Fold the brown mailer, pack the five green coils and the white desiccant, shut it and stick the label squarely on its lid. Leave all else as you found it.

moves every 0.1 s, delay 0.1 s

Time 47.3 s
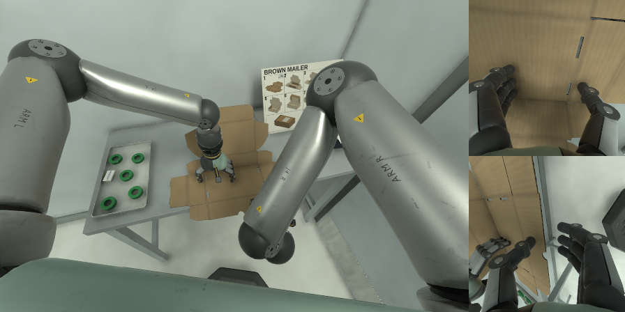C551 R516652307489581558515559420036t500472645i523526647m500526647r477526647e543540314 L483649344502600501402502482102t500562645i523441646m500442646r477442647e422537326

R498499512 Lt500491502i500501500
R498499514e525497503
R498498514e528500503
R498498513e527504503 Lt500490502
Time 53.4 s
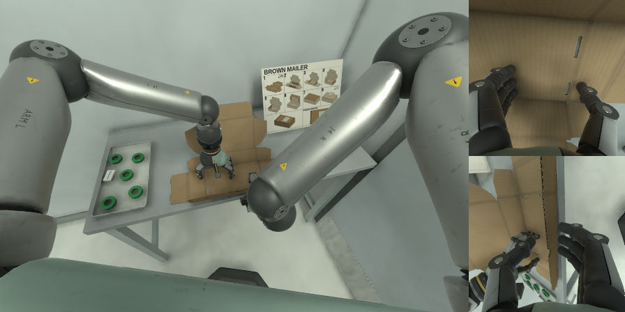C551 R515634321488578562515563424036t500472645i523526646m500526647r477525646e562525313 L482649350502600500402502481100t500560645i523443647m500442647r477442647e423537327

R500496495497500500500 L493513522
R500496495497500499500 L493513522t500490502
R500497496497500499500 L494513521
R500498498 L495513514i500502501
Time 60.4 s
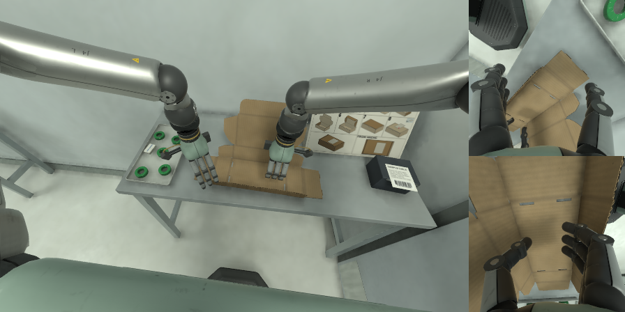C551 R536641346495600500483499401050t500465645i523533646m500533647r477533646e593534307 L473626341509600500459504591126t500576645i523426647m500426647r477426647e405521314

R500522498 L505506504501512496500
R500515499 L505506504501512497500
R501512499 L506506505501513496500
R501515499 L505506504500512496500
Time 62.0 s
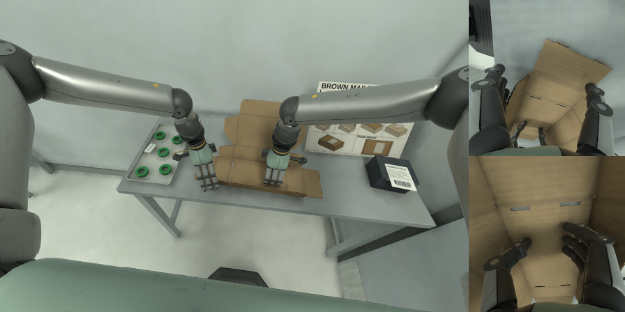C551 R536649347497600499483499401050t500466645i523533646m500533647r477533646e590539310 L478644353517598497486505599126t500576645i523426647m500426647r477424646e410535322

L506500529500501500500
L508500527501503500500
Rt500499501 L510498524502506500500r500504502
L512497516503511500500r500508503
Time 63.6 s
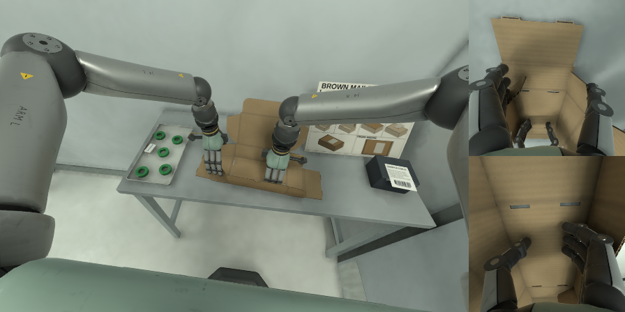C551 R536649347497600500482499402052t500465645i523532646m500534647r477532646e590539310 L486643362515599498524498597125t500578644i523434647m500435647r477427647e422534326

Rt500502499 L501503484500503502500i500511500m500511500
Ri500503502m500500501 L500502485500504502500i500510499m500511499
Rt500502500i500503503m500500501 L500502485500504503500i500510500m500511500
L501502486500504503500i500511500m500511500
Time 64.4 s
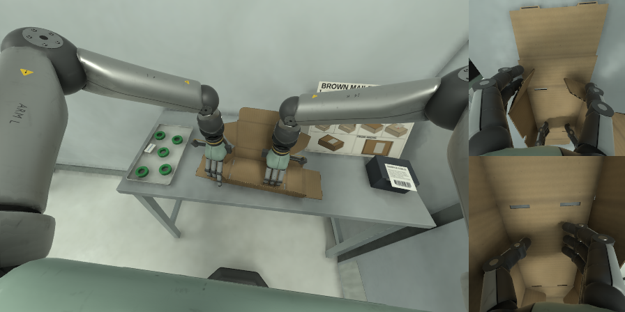C551 R536649347497600499482499402052t500465645i523533646m500534646r477532646e590539310 L490644353510599499536497593098t500570647i523454647m500454647r477429648e426533326

Ri500504504m500498501 L518500500t500465505i500513499m500514499r500517504
L519500500t500470500i500515498m500517498r500519501
Rt500503501 L522500499500498500500t500476494i500513497m500515497r500519499
L520500500500495500500t500481492i500512498m500514497r500517498
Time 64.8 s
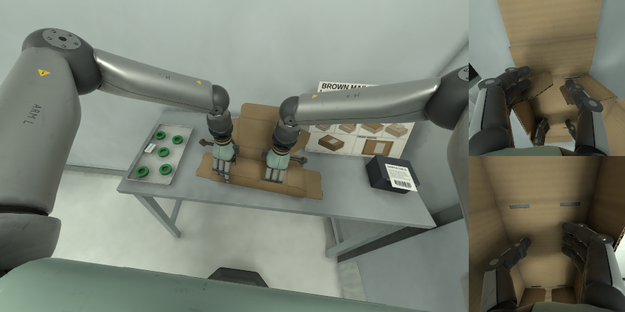C551 R537649347497600499483499402051t500465645i523532646m500534647r477532646e590539310 L497644353509600498538498593048t500535650i523470645m500469646r477443650e432534327

L515499502t500485492i500512498m500514497r500520498
Rt500503500i500505503 Lt500479489i500526497m500529496r500536495
Ri500506503 Lt500490494i500519498m500524498r500531496
Lt500502499i500510500m500516500r500524497
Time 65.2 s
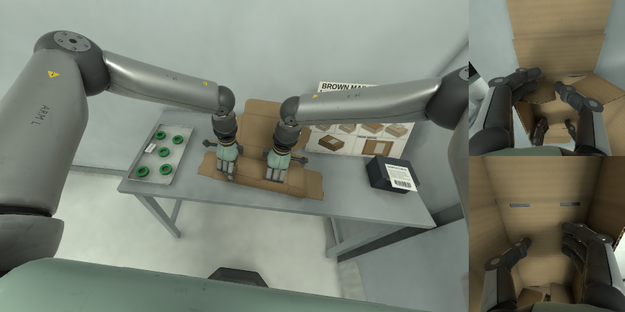C551 R538649347498600499482499402049t500466645i523531646m500532647r477532646e591539310 L498644353509600498537499593007t500515640i523491643m500490643r477455648e434535328

Ri500507503r500502500 Lt500512504i500499502m500502502r500515498
Lt500512505i500481504m500478504r500521499
Ri500508503 Lt500512504i500478503m500475503
Rm500501500 Lt500511502i500478502m500466501r500521498
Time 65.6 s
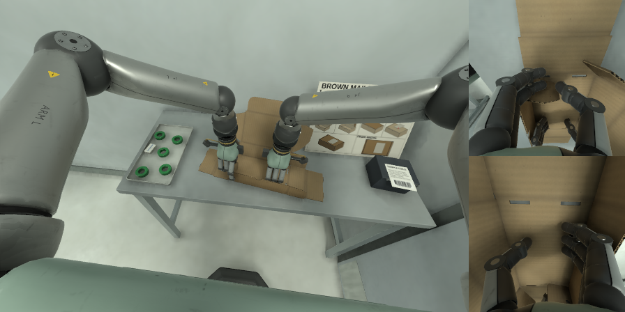C551 R537649347498600500483499401048t500466645i523531646m500532647r477533646e591538309 L499644353510599498537499593022t500526644i523481646m500486645r477452648e434535328

Lt500512501i500483500m500469500r500522497
Ri500509503m500502500 Lt500512500i500486500m500464498r500522497
Rt500501500 Lt500511500i500489500m500462497
Ri500509504m500502501 Lm500462496r500528497
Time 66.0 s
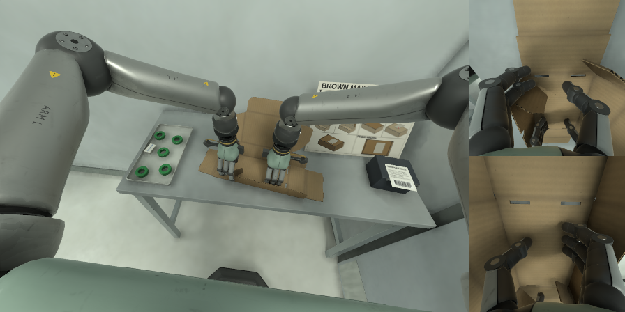C551 R537649347498600500483499401048t500466645i523532646m500532646r477533646e591538309 L499644353510600498537498593050t500538645i523462647m500470645r477445646e434535327

Ri500509504 Lm500462496r500532497
Ri500509504m500502501 Lm500462495r500536496
Ri500510504 Lm500462495r500540496
Rt500499500 Lm500462494r500543495
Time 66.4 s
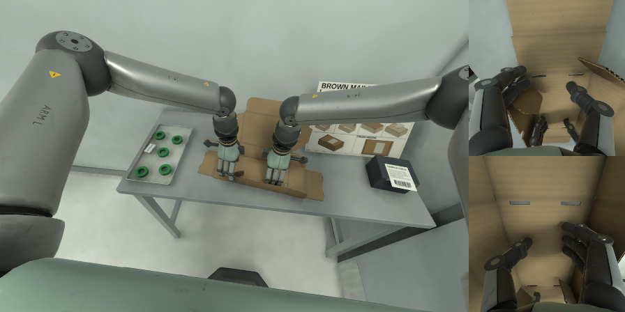C551 R537649347498600499484499401048t500467645i523532646m500532646r477533646e590538309 L499644353510600499537497593059t500542645i523459647m500465646r477443645e434535327

L502497500m500461494r500546494
Ri500511504 L496497498m500460494r500549493
L488497497498497500500m500459493r500551492
Rt500498501 L481497497m500458493r500552491e485495497
Ri500512504m500503501 L478497500m500464493r500548490
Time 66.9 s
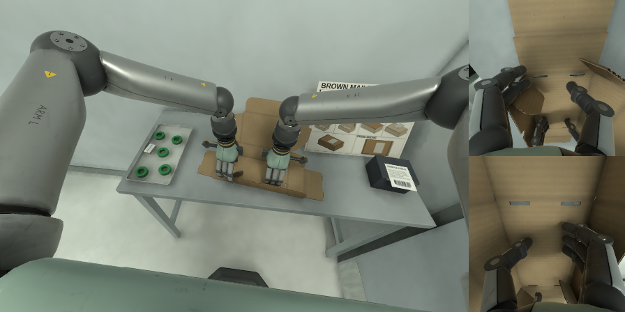C551 R536649347497600499483499401048t500466645i523531646m500532647r477533646e590538309 L496644351510600498537499593082t500542645i523459647m500443645r477466645e429534327

L473498506m500514503r500523492
Rr500501500 L471499512499497500500m500530506r500513495
Ri500514503 L477499519m500531506r500503499
Ri500515503 L488500522500500500500m500518502r500478506
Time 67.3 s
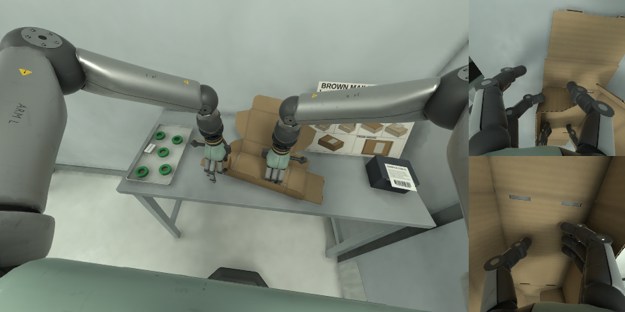C551 R536649347497600500483499402049t500465645i523530646m500532647r477533646e590538309 L485644354510599497534499594078t500542645i523459647m500446645r477494638e422533325

Ri500516503m500504501 L502500523501502500500r500470508
L514500518500504500500m500504500r500471506
Rt500499500i500517503m500504501 L522500506500504501500r500481503
Rm500505501 L525500496501504501500m500501500
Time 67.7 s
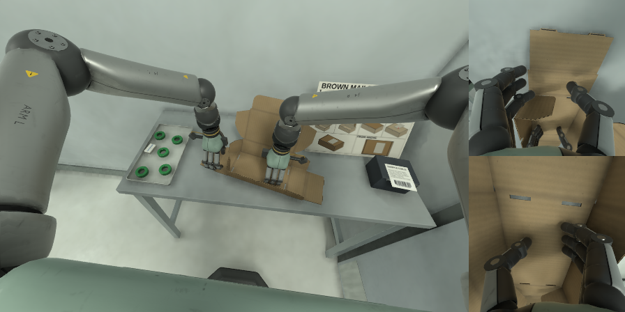C551 R536649347497600500483499401049t500466645i523531646m500532647r477533646e590538309 L487644363510599497538499593067t500543645i523459647m500458647r477465646e428534327

Ri500518503 L524500493501504500500
L523501494
L521500493500501499500
Ri500519503 L520500492e515499501
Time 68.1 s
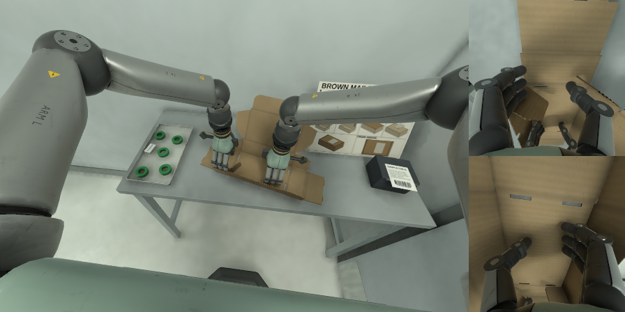C551 R537649347497600500483499401050t500466645i523531646m500533646r477533646e590538309 L497644360510599497542498591066t500542645i523459647m500459647r477460646e435535327

L516500493e514500501
L513500495
Ri500520503 L507500497
L502500499
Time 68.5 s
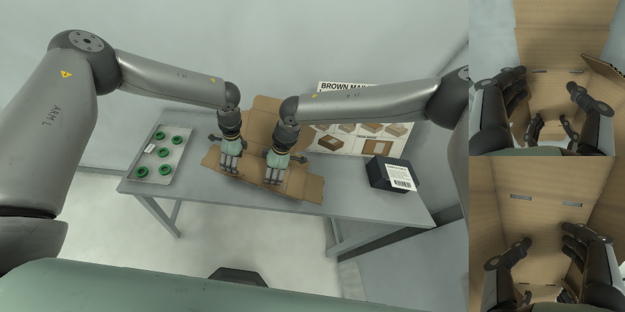C551 R536649347497600500483499401050t500466645i523532646m500533646r477533646e590538309 L503644358510599497542498591066t500542645i523459647m500459647r477460646e439535328

Lr500498501
Ri500521503m500505501
Rt500498500
hold
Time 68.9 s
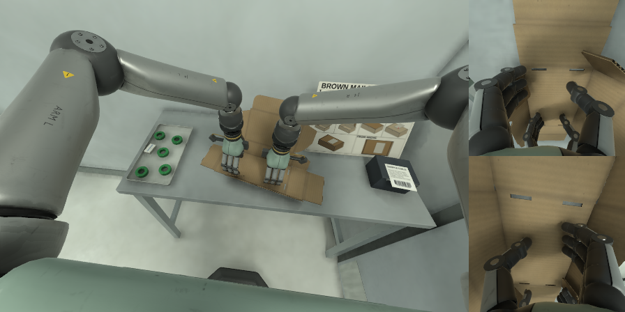C551 R536649347497600500483499401050t500466645i523532646m500533646r477533646e590538309 L503644357510599497542498591066t500542645i523459647m500459647r477459647e439535328

Ri500522503
L499500501r500499500
hold
Ri500523503
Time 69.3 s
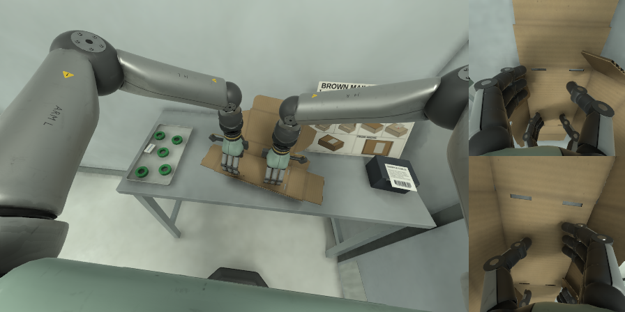C551 R536649347497600499483499401050t500465645i523532646m500533646r477533646e590538309 L503644358510599497542498591066t500542645i523459647m500459647r477459647e439535328

Rt500498501 Lr500499499
hold
Ri500524503 L494498501500498501500
L485494504499495501500r500499500
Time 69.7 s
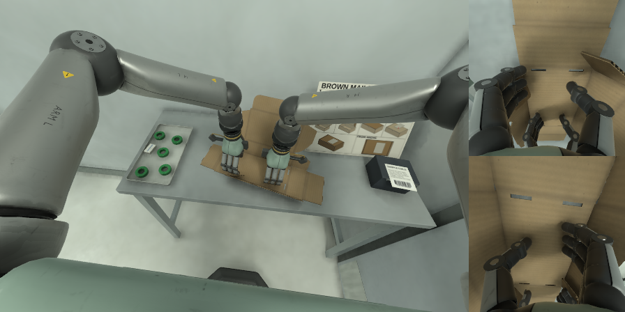C551 R536649347497600500483499401050t500466645i523532646m500533647r477533646e590538309 L501643358510599497540499592066t500542645i523459647m500459647r477459646e438535328

L479489505498495500500
Ri500525503 L478485504499497500500
L477484504
L476485505
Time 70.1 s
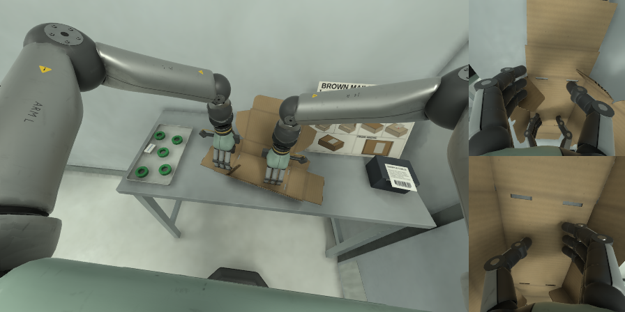C551 R536649347497600500483499401050t500466645i523532646m500533647r477533646e590538309 L493638360510599497536500593066t500542645i523459647m500459647r477458646e430531326

L476492510r500501500
L476500516
Ri500525502 L482507521500501500500
L491512523
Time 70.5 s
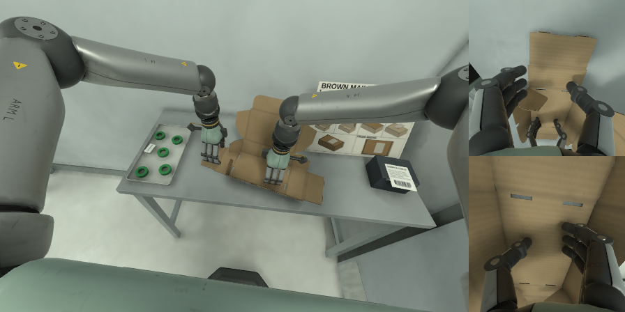C551 R537649348497600500483499401050t500466645i523532646m500533647r477533646e590538309 L483637367510599496537500593066t500542645i523459647m500459647r477459646e425531325

Rt500497500i500526502 L500516524500502500500e516519507
L505518523500503500500e523523508
L505514516
hold
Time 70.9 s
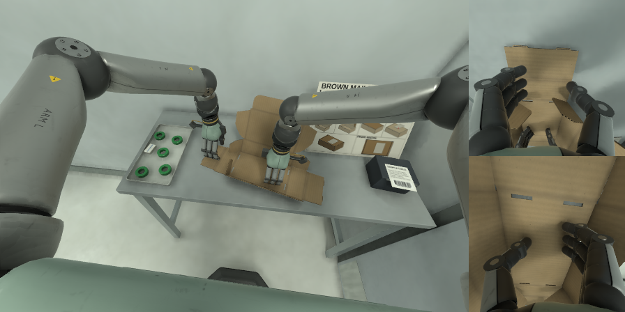C551 R536649347497600500483499401051t500465645i523533646m500534647r477533646e590538309 L484644376510599496540500592066t500542645i523459647m500459647r477459646e432538327

L501500500
Rm500503501
hold
L503500498502506500500
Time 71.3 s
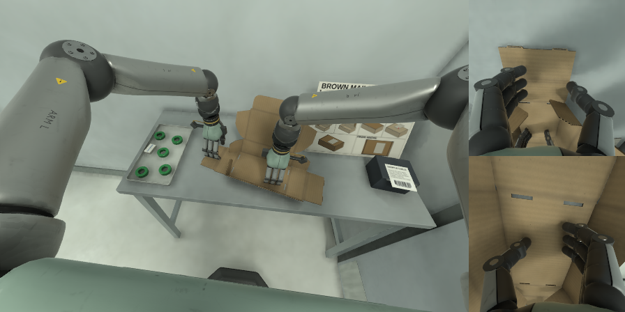C551 R536649348497600499483499401052t500464645i523533646m500534647r477533646e590538309 L484644376510599496540499591066t500542645i523459647m500459647r477459646e432538328

Rt500499500 L506500495504515499500
Rm500502501 L508500492505520499500
Rt500500501 L509500492505520499500e498502500
L509501493505521499500e497504500
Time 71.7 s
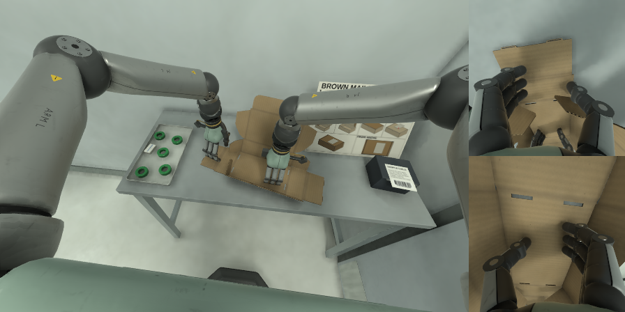C551 R536649348497600500483499401052t500464645i523533646m500534647r477533646e590538309 L487644373511599500562493578066t500542645i523459647m500459647r477459646e431537327

L509501493504521499500
L510500493504521500500
L511500493503521500500
Rm500501501 L512501493502518500500
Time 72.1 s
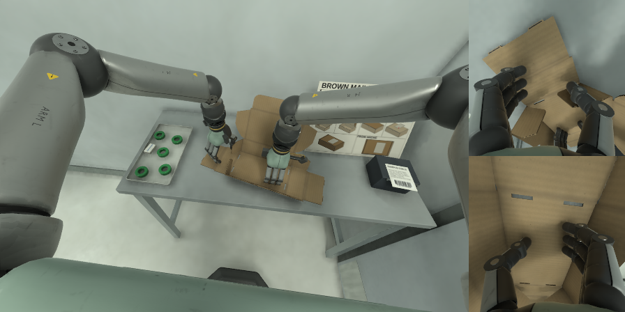C551 R536649348497600500483500401052t500464645i523533646m500534647r477533646e590538309 L491644371512599503584488554066t500543645i523459647m500459647r477459646e432535327

Rt500501500 L514500494502514500500
L515500495501509500500
L516500496501506500500
L516500498
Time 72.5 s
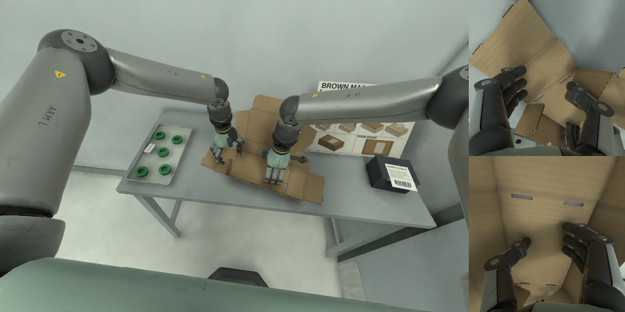C551 R536649348497600500483499401052t500465645i523533646m500534647r477533646e590538309 L497644368513599503591487539066t500542645i523459647m500459647r477459646e436534327

Rm500500501 L515499499500501500500
Rt500501499 L510499500
L504500500
Rt500502499
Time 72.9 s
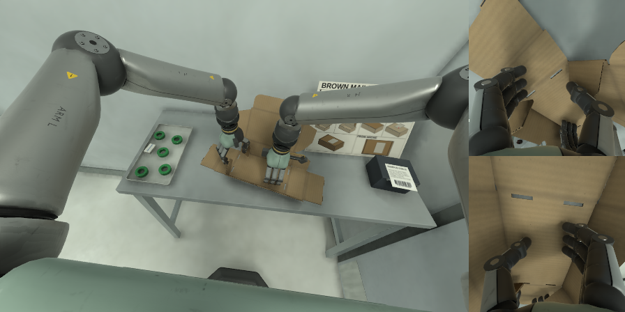C551 R536649348497600500483499401051t500465645i523533646m500534647r477533646e590538309 L502644368513599503591487539066t500542645i523459647m500459647r477459646e439535328

Rm500500501
Rt500500501 Lt500500501i500501500m500501500
L493500502500502500500t500496500i500504500m500504500r500504500
Rt500499500 L484500506500504500500t500492500i500508500m500508500r500508500
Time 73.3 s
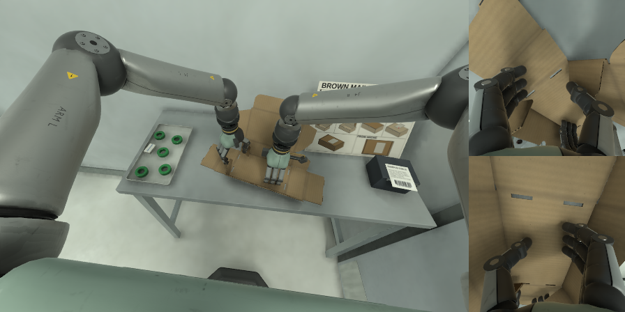C551 R536649348497600499484499401050t500466645i523533646m500534647r477533646e590538309 L501644368513599503592487537064t500542645i523460647m500460647r477460646e438535328

Rt500499500m500499500 L475498508500509500500t500489500i500510500m500510500r500511500e481502499
Rm500499501 L469495510500515498500t500488500i500512500m500512500r500512500e474503498
L466493510499520497500t500488500i500512500m500512500r500512500e472504497
L465491510499522496500t500488500i500512500m500512500r500512500e473503496
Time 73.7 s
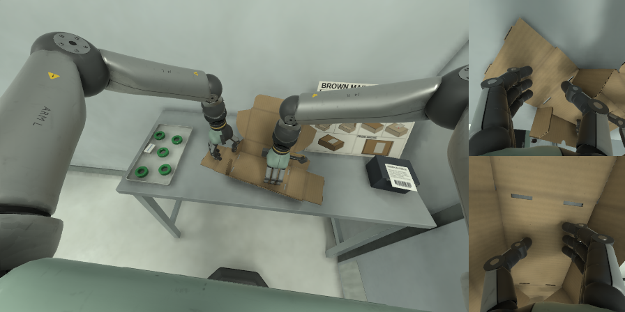C551 R536649347497600499484499401050t500466645i523532646m500534647r477533646e590538309 L488642373516599500597485517040t500530645i523472647m500472647r477472647e428535327

L467492508499523494500t500487500i500512500m500512500r500512500e473503495
L468493507500525493500t500493500i500504500m500505500r500504500e477502495
L471496506501526492500t500490497i500505499m500505499r500505499e482505496
L473498506501525492500t500498500i500502500m500502500r500502500e486507497
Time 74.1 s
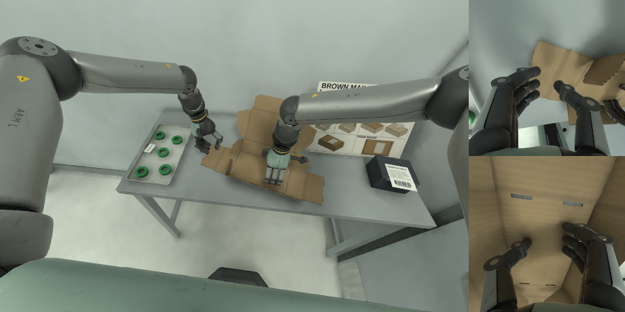C551 R537649347497600499484499401050t500466645i523532646m500533647r477533646e590538309 L473639376526596492593473476018t500518644i523482646m500482646r477482646e417537324

Ri500526502 L480508504500518494500t500496500i500505500m500505500r500505500
L490520502500509497500t500492498i500505499m500505499r500504499
Rm500499500 L498522500t500501500i500501500m500501500r500500501
L500516500500501500500t500500501i500501500m500501500r500500501
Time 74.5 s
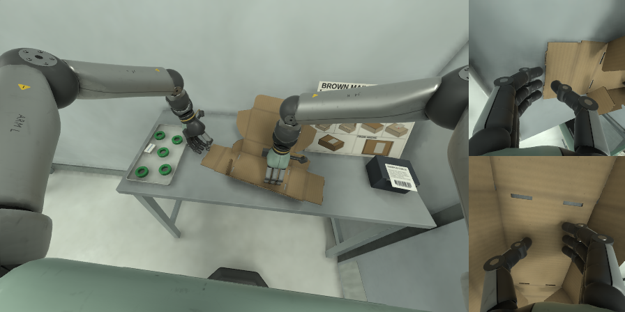C551 R537649347497600499484499401050t500466645i523532646m500533647r477533646e590538309 L469646377529595488588469465010t500514644i523486646m500486646r477485646e416541324

Rt500499501 L501510500t500493498i500504499m500504499r500505499
L500509499t500501501i500501501m500501501r500502500
L500507499
Lm500498501r500497501
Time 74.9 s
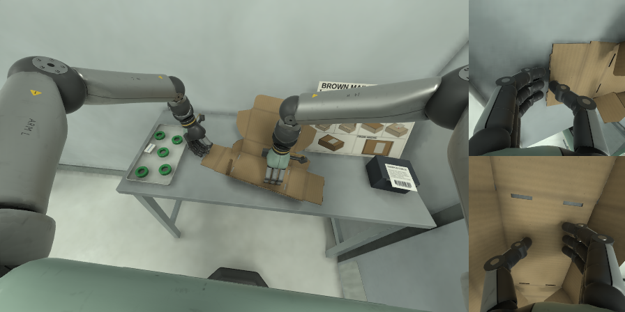C551 R537649348497600500484499401050t500466645i523532646m500533646r477533646e590538309 L468649378529595488588469464007t500513644i523489646m500489646r477489646e417543325

L501504499i500496501m500496501
Ri500527502 Lt500501500r500496501
Rt500498500m500498501 Li500495502m500495502r500495502
L504504498i500494502m500495502r500495502
L507503497m500494502r500494502
L510503496i500494502r500494502
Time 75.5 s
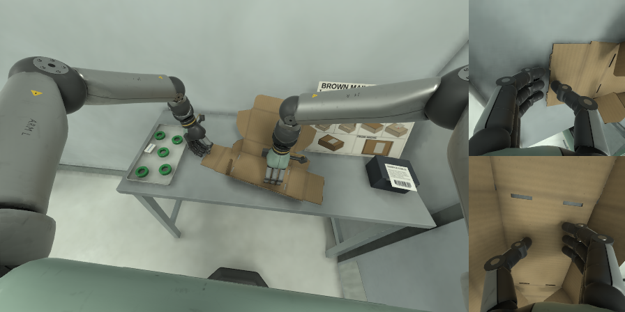C551 R537649348497600500484499401050t500465645i523532646m500533647r477533646e590538310 L469649378529595489588469464010t500516645i523487646m500487646r477488646e417543325

L511504495m500495502
L510504495i500496502r500496502
L510504495m500497502
Rt500499500 L509504495
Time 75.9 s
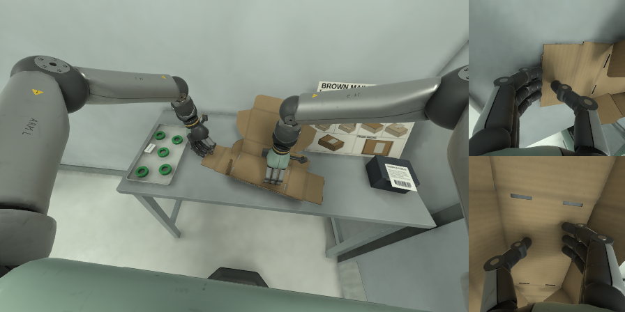C551 R537649348497600500484499401050t500465645i523532646m500533647r477533646e590538310 L472648377528595489588470465014t500516645i523484647m500484647r477484647e418543326

Li500500501m500499501r500499501
Ri500528501 Lr500501500
Rm500499500 Li500503500m500501500r500502500
Li500504500m500502500r500503500
L506504496i500505500r500504500
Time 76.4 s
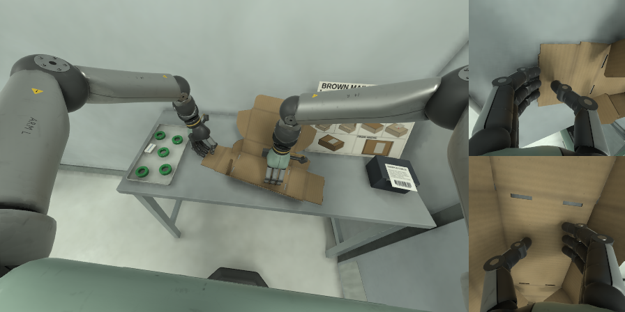C551 R537649348497600500484499401050t500465645i523532646m500533646r477533646e590538309 L473648376528595489589470465014t500516645i523481647m500483648r477482647e418543326

L506500496i500506500m500502499r500505500
L507497496i500507499m500503499
Ri500528502 L507494496i500508498r500507498
Rm500498501 L508492496i500509498m500503499r500509497
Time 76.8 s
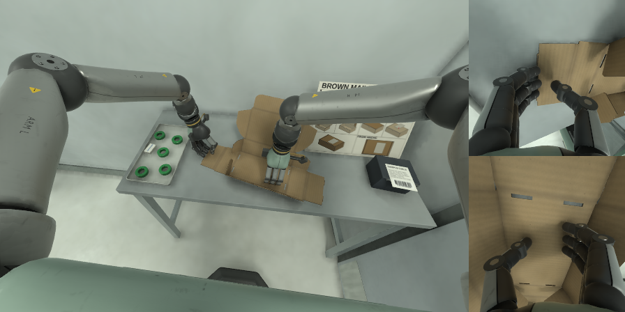C551 R537649347497600500484499401050t500466645i523533646m500534646r477533646e591538309 L474647376528595489589470465013t500516645i523480649m500485647r477480649e418542325

L510490495i500511497
L511489495i500513496r500512496
Ri500527502 L513488494i500514495r500514495
Rt500498501 L515488493i500516495r500515495
